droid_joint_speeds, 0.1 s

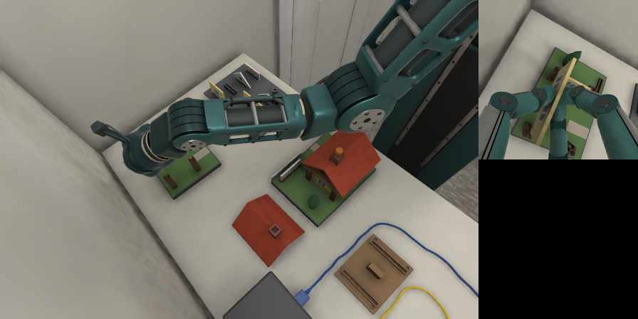R joints 23 19 85 -10 -49 140, 544 -301 949, 8 -64 -76, -100 -9 -3, 1, tips 0 -12 152, 6 3 151, -6 4 151. Torso joints 771. Base. Camera 493 116 1464, -17 -46 -87, -83 55 -13

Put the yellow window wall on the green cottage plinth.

[-0.01, 0.02, -0.12, -0.03, 0.09, 0.04, 0.99, 0.000, 0.000, 0.000, 0.000, 0.000, 0.000, 0.000, 0.000, 0.000, 0.000, 0.000, 0.000, 0.00]
